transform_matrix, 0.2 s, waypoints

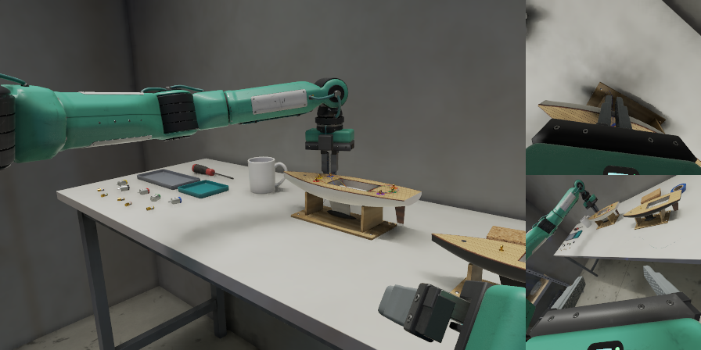R 608 -66 975, -2 90 -43, 89 -18 -42, 110. L 622 709 882, 0 -1 -100, 92 -40 0, 8. Camera 477 -300 1153, -2 97 -25, 100 1 -4
right matrix: 0.454 0.891 -0.016 0.608 0.392 -0.183 0.901 -0.066 0.800 -0.415 -0.433 0.975; gripper: 0.110
left matrix: 0.400 0.917 0.001 0.622 0.917 -0.400 -0.006 0.709 -0.006 0.003 -1.000 0.882; gripper: 0.008

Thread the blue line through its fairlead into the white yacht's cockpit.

right matrix: 0.453 0.891 -0.016 0.608 0.391 -0.183 0.902 -0.066 0.801 -0.415 -0.432 0.975
left matrix: 0.399 0.917 0.002 0.622 0.917 -0.399 -0.005 0.710 -0.004 0.004 -1.000 0.882; gripper: 0.002
